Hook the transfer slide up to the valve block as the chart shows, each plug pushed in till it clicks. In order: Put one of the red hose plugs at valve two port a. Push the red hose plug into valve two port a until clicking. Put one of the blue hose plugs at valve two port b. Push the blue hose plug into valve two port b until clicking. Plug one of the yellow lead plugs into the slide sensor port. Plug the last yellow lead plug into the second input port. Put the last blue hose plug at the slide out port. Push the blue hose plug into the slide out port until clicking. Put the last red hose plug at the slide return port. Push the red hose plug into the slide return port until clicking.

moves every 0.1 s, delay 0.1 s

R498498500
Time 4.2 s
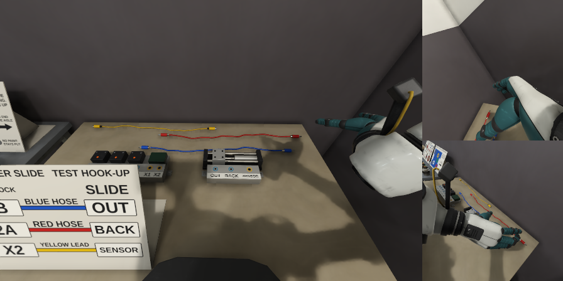C545 R586563332491542590599498511096t515488623i521606624m504606625r487607622l472604602e625568243 E501541

Rm500498500
Ri498500500m500481499r500489501l500498501
Ri496500500m500456485r500458494l502476507
Ri495500500m502445462r502437467l506446496
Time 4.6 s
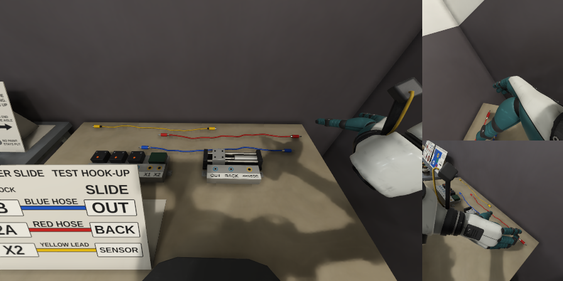C545 R586563332491542590599498511096t515488623i520606624m504593625r487599622l472602604e625568243 E501541

Rm502460457r503451448l507440468
Ri498500500m502484470l505463455
Rm501496488l501490466
Rm500499494l500500486
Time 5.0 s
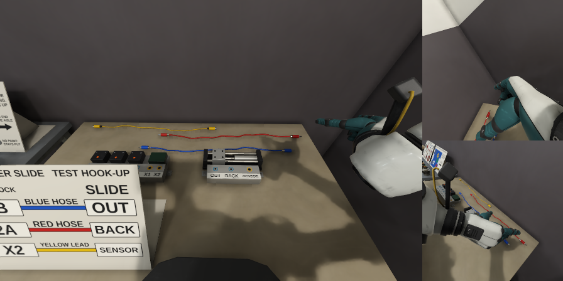C545 R586563332491542590599498511071t515488623i516605624m506544580r490540572l479538570e625568243 E501541

Rt500501500i500499500m500500495r500500495l500501494
R495499502501499502500t500512501i500489501
R490500504502497506500t500515501i500487501
R485502507502494512500t500514501i500485501
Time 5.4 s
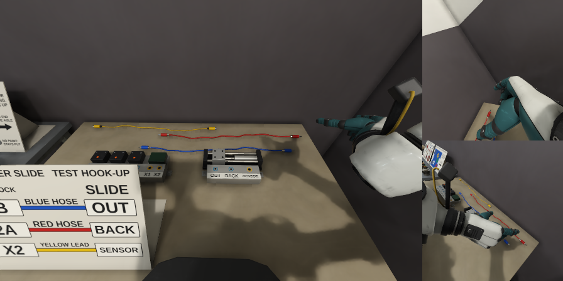C545 R584563333488540591599502513056t515498624i515595625m506544574r490540566l479539560e625568243 E501541

R482503509503492516500t500513500i500486500
R480503509502492518500t500514500i500487500
R478504508502492519500t500513500i500488500
R478504507501493519500t500511500i500488500
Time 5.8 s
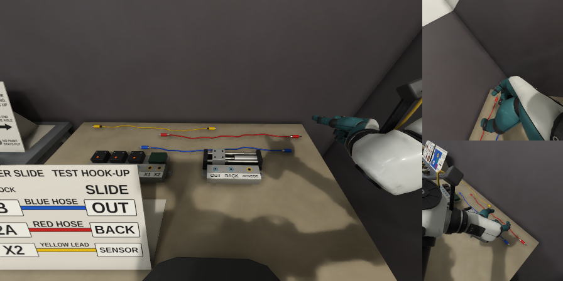C545 R577565336470533590594524523031t515515624i515578625m506544574r490540566l479539560e625568242 E501541

R479504506501493519500t500509500i500494500
R480504505500494519500t500507500i500495500
R481504503500494519500t500502500
R481504503499495520500i500498500
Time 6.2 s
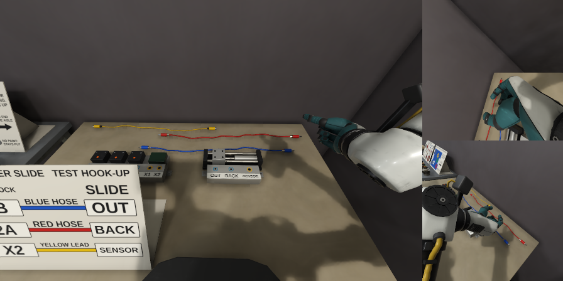C545 R569567338455522587583547531018t515524625i516570625m506544574r490540566l479539560e625568241 E501541

R482504502498495520500t501511497i501488497m500500499r500501498l500500498
R481504502497495520500t500502500i500498500m500500501r500501500l501500500
R483503501497496519500t501511498i501490498m500500499r500500499l500500499
R483503501497497520500t499496501i499505501m500500501r500500501l500500501
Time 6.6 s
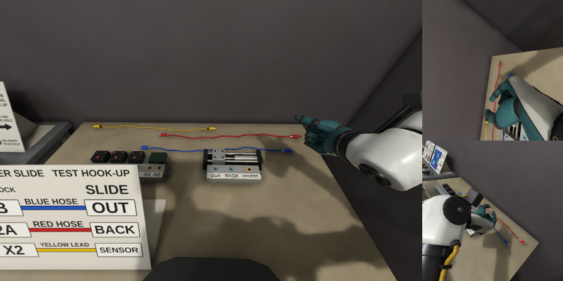C545 R562568338446511583565568533010t516529624i516564625m506543574r490541566l479539559e625567240 E501541

R484503500496497520500
R485502500496497520500
R486501500496498519500
R486501500495499519500
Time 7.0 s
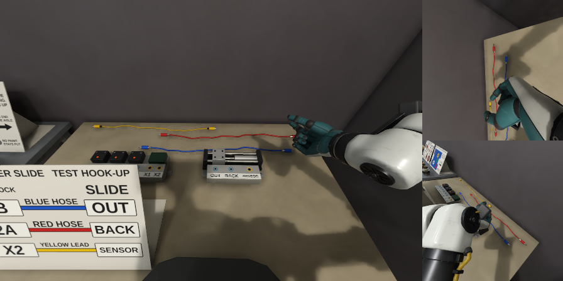C545 R557570338442500581543585531015t515526624i515568625m506544574r490541566l479539560e626567239 E501541

R487501500495499519500t500499500
R488501500495499520500
R490500500495499520500
R491500500495500520500
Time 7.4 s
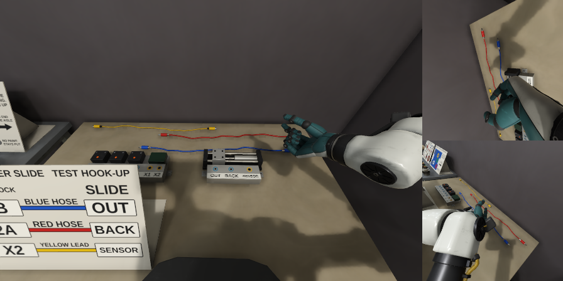C545 R553570338442490581518595525016t515525624i515568625m506544574r490541566l479539560e626567237 E501541

R491499501494501519500
R491499501494501519500
R493498502494501519500
R495498503495501519500
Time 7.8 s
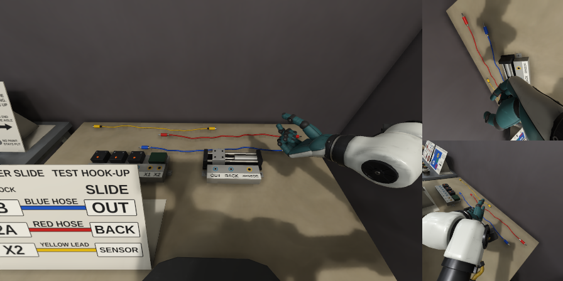C545 R551570338447482583492598517016t515525624i515568625m506544574r490541566l479539560e626568237 E501541

R496497503495502519500
R497497503495503520500
R498497504494503519500
R500496505494503519500
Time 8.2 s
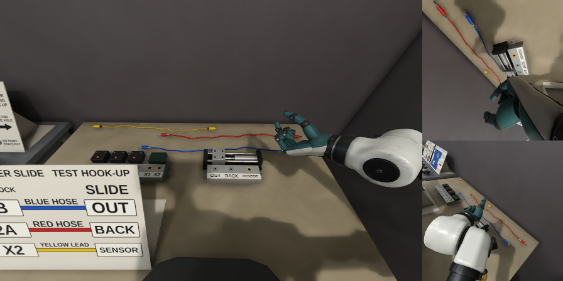C545 R551569339455475586470595511016t515525624i515568625m506544574r490541566l479539560e626567236 E501541

R501495506495503519500
R503496507495504519500
R504496507496505519500
R506495508496505519500
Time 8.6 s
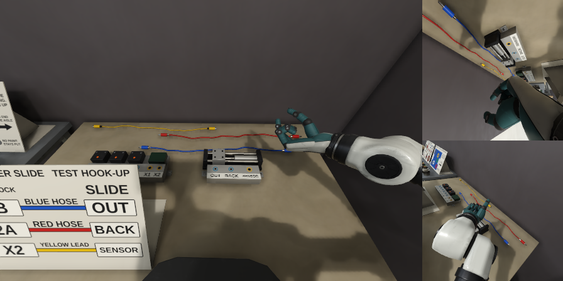C545 R554568342468471590444583507016t515525624i515568625m506544574r490541566l479539560e626570235 E501541

R508494508496506519500
R510494509496506519500
R512494510496507519500
R514495511497507519500
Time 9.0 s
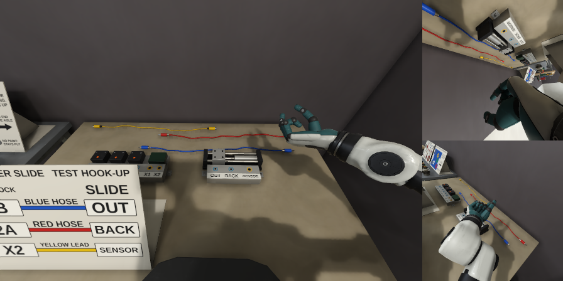C545 R559566345483470594426566508016t515525624i515568625m506544574r490541566l479539560e626570233 E501541

R516495512497508519500
R518495512498509518500
R520494512498509518500
R522495511498510518500
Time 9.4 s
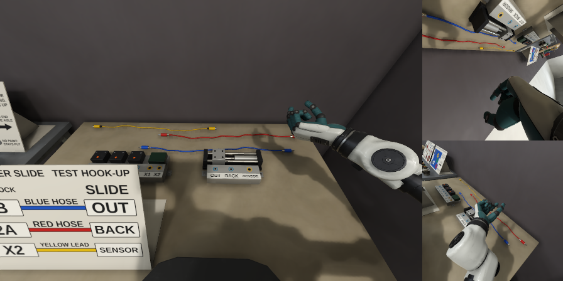C545 R567565349499471596414549514016t515525624i515568625m506544574r490541566l479539560e625573233 E501541

R524495511498510518500
R526496512499511517500
R528496512500511517500
R530496511500512517500
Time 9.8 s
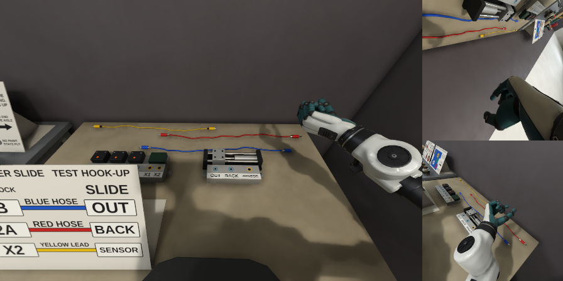C545 R580564354521476595407524527016t515525624i515568625m506544574r490541566l479539560e624577232 E501541

R532497510500512517500
R532497509500512516500
R534498509500512516500e494517500
R535499508500513516500
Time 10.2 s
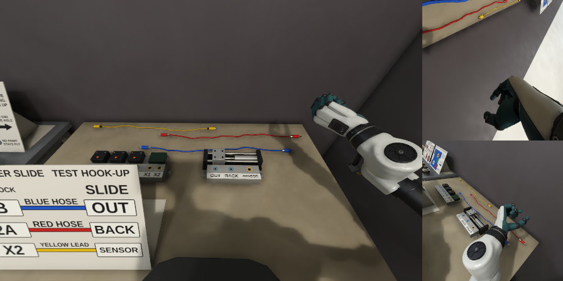C545 R592563357539483591409506540016t515525624i515568625m506544574r490541566l479539560e623580232 E501541

R536500507500514516500e497506500
R536500505500514515500e501499501
R536501504500514515500e500501501
R536502503501513515500e497509503
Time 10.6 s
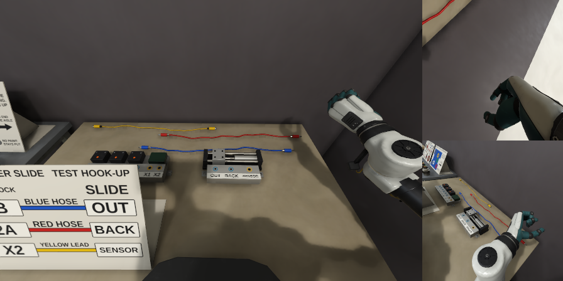C545 R610565359559495581420485558016t515525624i515568625m506544574r490541566l479539560e622582232 E501541

R536504502500514515500e494515504
R536504502500514515500e492516504
R535507501500514515500
R534507500500514515500
